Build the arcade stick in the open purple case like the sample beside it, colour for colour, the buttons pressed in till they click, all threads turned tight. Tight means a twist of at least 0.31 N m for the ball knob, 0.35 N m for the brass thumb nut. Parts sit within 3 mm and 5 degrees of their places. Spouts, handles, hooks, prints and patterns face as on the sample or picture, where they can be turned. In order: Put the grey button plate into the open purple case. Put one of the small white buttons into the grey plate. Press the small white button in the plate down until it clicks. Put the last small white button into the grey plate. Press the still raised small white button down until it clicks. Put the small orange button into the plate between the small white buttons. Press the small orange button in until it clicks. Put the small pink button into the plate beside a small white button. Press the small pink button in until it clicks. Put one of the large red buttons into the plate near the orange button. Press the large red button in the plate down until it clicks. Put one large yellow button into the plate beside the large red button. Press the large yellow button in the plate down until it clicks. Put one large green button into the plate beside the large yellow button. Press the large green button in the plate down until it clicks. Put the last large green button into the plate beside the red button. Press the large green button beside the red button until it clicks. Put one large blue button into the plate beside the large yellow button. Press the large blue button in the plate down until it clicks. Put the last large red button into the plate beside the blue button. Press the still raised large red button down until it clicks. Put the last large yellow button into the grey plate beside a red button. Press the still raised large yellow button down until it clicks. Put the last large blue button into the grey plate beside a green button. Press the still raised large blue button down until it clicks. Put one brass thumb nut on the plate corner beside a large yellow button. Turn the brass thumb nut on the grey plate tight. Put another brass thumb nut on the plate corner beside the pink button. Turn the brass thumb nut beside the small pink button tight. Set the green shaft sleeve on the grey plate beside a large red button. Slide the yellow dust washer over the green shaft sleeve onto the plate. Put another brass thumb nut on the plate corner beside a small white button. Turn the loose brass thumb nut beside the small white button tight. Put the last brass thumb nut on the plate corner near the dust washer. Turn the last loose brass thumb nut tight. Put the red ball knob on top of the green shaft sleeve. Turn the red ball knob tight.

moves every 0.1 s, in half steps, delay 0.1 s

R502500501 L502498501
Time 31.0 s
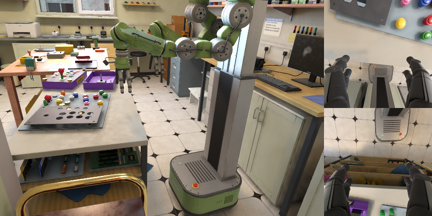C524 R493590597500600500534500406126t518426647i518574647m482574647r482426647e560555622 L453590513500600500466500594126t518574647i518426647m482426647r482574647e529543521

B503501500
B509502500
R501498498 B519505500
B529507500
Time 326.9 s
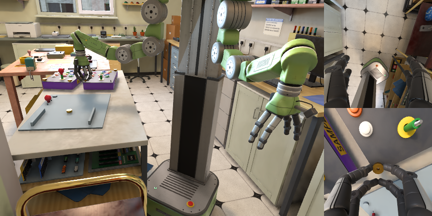C524 R378606586500600500583500444020t518483646i518518646m482506642r482494642e449561565 L590590397500600500407500463126t518574647i518426647m482426647r482574647e580552469

R491500516499620502500
R493502517500618500500
R497502518500618500500
R501500518500618500500
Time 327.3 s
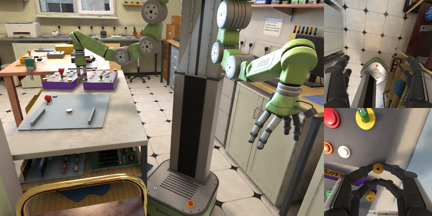C524 R376606588500600500523500403020t518483646i518518646m482506642r482494642e447563566 L590590397500600500407500463126t518574647i518426647m482426647r482574647e580552469

R505502519499620502500
R507502518499620502500
R511500515500620500500
R513502514500618500500
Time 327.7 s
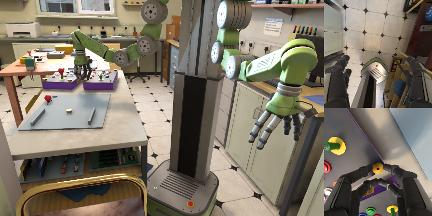C524 R377606591500600500443500418020t518483646i518518646m482506642r482494642e446566568 L590590397500600500407500463126t518574647i518426647m482426647r482574647e580552469

R515502511500618500500
R517500507500620500500e513504499 Le500502500
R517502505500620500500
R517502501500618500500
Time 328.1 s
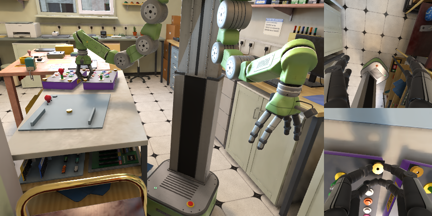C524 R380606593500600500400500499020t518483646i518518646m482506642r482494642e449569568 L590590397500600500407500463126t518574647i518426647m482426647r482574647e580552469

R516502498500614500500t500511496i500483494m500494497r500506497
R512502497501592498500t500504499i500494498m500498499r500502499
R510502498501566498500t500499500i500501500m500501500r500499500
R507502499500540500500t500499500i500501500m500501500r500499500
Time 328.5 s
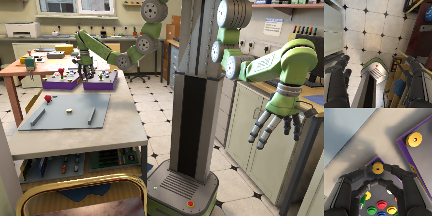C524 R382606592500600500420500561020t518482646i518518646m482506642r482494642e450571568 L590590397500600500407500463126t518574647i518426647m482426647r482574647e580552469

R504500500500522500500t500498500i500502500m500502500r500498500
Rt500498500i500502500m500502500r500498500
R502498501500502500500t500494500i500505500m500508501r500492501
Ri500505500m500512503r500488503
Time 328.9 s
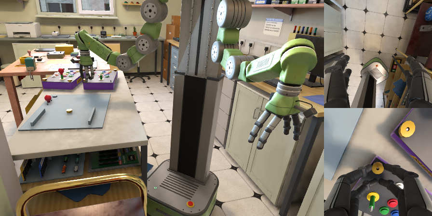C524 R383607592500600500434500575026t518479647i518521646m482508642r482492642e450572567 L590590397500600500407500463126t518574647i518426647m482426647r482574647e580552469

Rt500497500i500503501m500513504r500487504
R501498503500496500500i500501500m500510503r500490503
R500498504500476500500m500506502r500493502
R497498507502452501500m500504501
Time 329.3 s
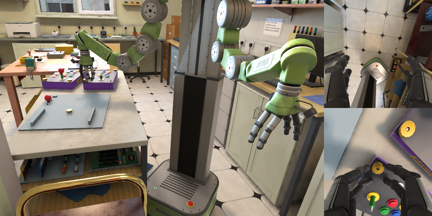C524 R383607592500600500432500574034t518475647i518525647m482522646r482478646e450571568 L590590397500600500407500463126t518574647i518426647m482426647r482574647e580552469

R492498508503420499500
R488498508503396499500
R487498505503384499500
R486498503504382500500
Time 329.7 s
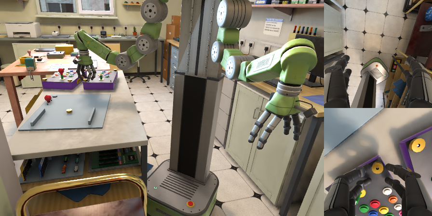C524 R381607593500600501402500522034t518475647i518525646m482525647r482476646e449569568 L590590397500600500407500463126t518574647i518426647m482426647r482574647e580552469

R487498499504382502500
R487498494502382501500
R488496493502382501500
R489496489503380503500
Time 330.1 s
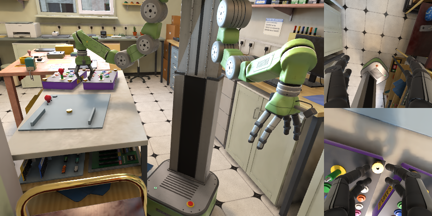C524 R378607593498600503413500451034t518475647i518525646m482525647r482476646e448568567 L590590397500600500407500463126t518574647i518426647m482426647r482574647e580552469

R494498489502380505500
R497498486500382504500
R500498485501382503500
R502498486501382503500
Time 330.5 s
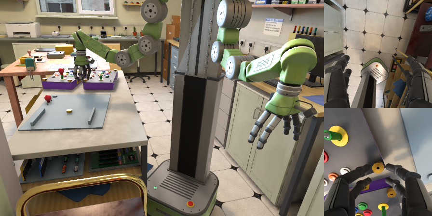C524 R376606590494600501479500402034t518475647i518525646m482525647r482476646e450566567 L590590397500600500407500463126t518574647i518426647m482426647r482574647e580552469

R506498487498382504500
R510496487498382504500
R512498488498382504500
R515498491497380503500
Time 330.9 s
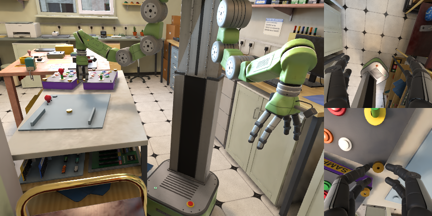C524 R377606587494600495559500419034t518475647i518525646m482525647r482476646e451564566 L590590397500600500407500463126t518574647i518426647m482426647r482574647e580552469

R516498494497380501500
R516498498497382501500
R518498499496382500500
R518496503496382498500
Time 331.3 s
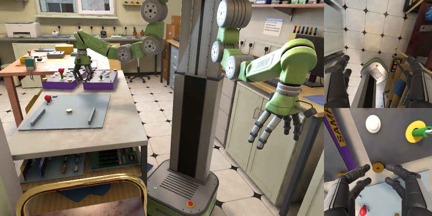C524 R379606585499599490600500491034t518475647i518525646m482525647r482476646e451559567 L590590397500600500407500463126t518574647i518426647m482426647r482574647e580552469

R517496507498380499500
R513498510498386499500
R511498509496408498500
R508498508498436499500t500503500i500498500m500497500r500503500
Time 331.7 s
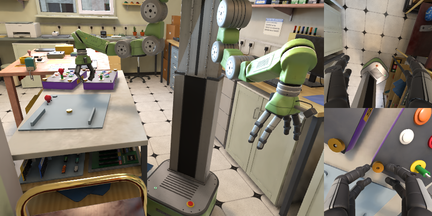C524 R383606586509599491574499567034t518475647i518525646m482525647r482476646e450552567 L590590397500600500407500463126t518574647i518426647m482426647r482574647e580552469

R504498506500464500500t500508500i500492500m500492500r500508500
R503498503500482500500t500511500i500489500m500489500r500511500
Rt500504499i500494499m500494499r500506499
R502498501500498500500t500518492i500475489m500475488r500525488
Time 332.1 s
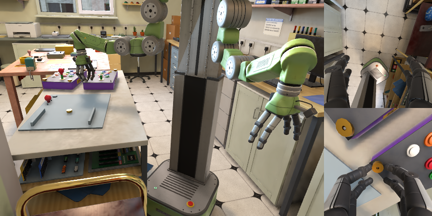C524 R384606587512599493549500587023t518481647i518520647m482519647r482481647e449549567 L590590397500600500407500463126t518574647i518426647m482426647r482574647e580552469

Rt501533479i500455469m500458469r500542469
Rt501542470i500447454m500453457r500547457
Rm500461465r500539465
Rt499542471i500446454m500459465r500540465
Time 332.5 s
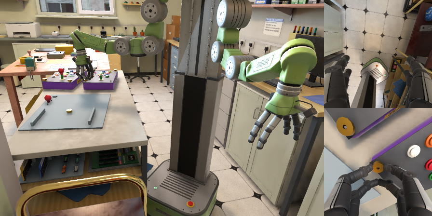C524 R384606587513599494548500588018t519484645i518518645m482505640r482496640e449549567 L590590397500600500407500463126t518574647i518426647m482426647r482574647e580552469

R500496500499526502500t499541471
R495496496499574502500
R490496493500610500500
R487496494500622500500
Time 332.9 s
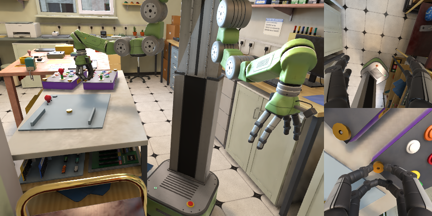C524 R383606586510599491566500575018t518484645i518518645m482504640r482495640e449551567 L590590397500600500407500463126t518574647i518426647m482426647r482574647e580552469

R486496496500624500500
R485496500502624501500
R483496504502624501500
R484496506499624502500
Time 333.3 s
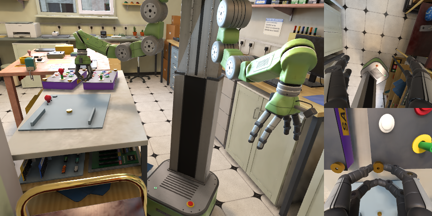C524 R380606585500599486600499497018t518484645i518518645m482504640r482495640e450559568 L590590397500600500407500463126t518574647i518426647m482426647r482574647e580552469

R487496510499624502500
R487496514500624500500
R491496516500624500500
R493496517502624501500t500540472i500445453m500460464r500541464
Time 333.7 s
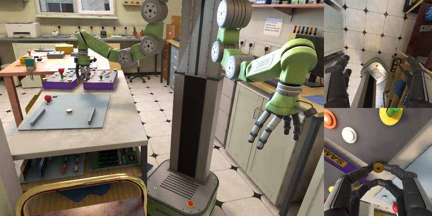C524 R376606587490599491562499421018t518485645i518518645m482504640r482495640e452566567 L590590397500600500407500463126t518574647i518426647m482426647r482574647e580552469

R497496518502624501500
R500496520500622500500
R503496519500622500500
R507496518501624498500
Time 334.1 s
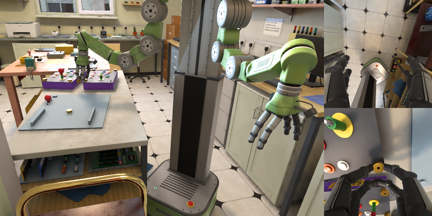C524 R376606590486599502479499402018t519484645i518518645m482504640r482495640e453570566 L590590397500600500407500463126t518574647i518426647m482426647r482574647e580552469

R511496515501624498500
R512496514502624501500
R515496511502624501500
R517496507500624500500
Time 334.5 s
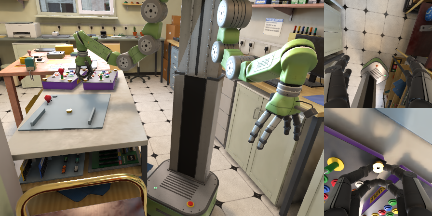C524 R378606593493599512411500454018t519484645i518518645m482504640r482495640e451571565 L590590397500600500407500463126t518574647i518426647m482426647r482574647e580552469

R515496504500624500500
R515496500500624500500
R512496497500610500500t500523489i501466482m500476485r500524485
R510496498500582500500t500501500i500499500m500499500r500501500
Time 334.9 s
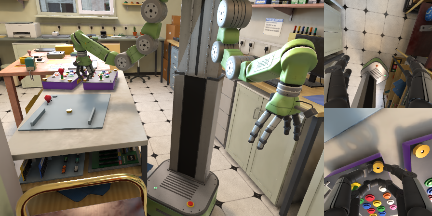C524 R382606593505599513408499538018t519484645i518518645m482504640r482495640e449570565 L590590397500600500407500463126t518574647i518426647m482426647r482574647e580552469

R506496501500552500500t500499500i500501500m500501500r500499500
R504498502498530499500t500499499i500502500
R504498502498516499500t500500499i500502500m500501499r500499499
Rt500500499i500502500m500501500r500499500
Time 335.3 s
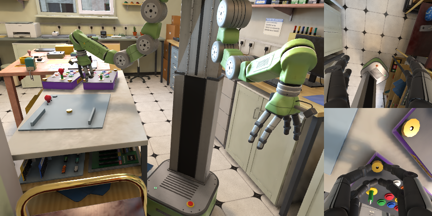C524 R383606592510599510432499573024t519479646i518519646m482507641r482493641e447567566 L590590397500600500407500463126t518574647i518426647m482426647r482574647e580552469

R502500501t500497500i500505501m500511503r500490503
Rt500495500m500514504r500487504
Rt500494501m500514504r500486504
R501498503500488500500t500498501m500510503r500490503
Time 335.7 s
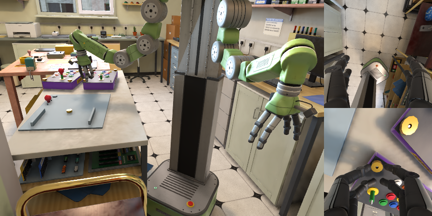C524 R383606592510599509434500575031t519476646i518523646m482514644r482486643e447567566 L590590397500600500407500463126t518574647i518426647m482426647r482574647e580552469

R498498504500466500500t500501501i500501500
R495498507500436500500r500497501
R491500507500408500500m500502500
R489500506500390500500r500499500
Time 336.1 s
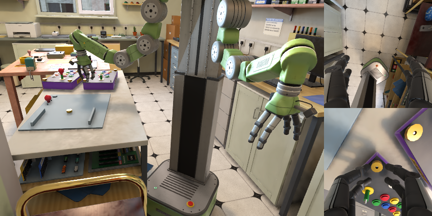C524 R382606593508599511419500558034t519475647i518524647m482524646r482476646e448567566 L590590397500600500407500463126t518574647i518426647m482426647r482574647e580552469

R486500503500384500500m500501500
R485498500500384500500
R486498496500386500500
R487498494500386500500
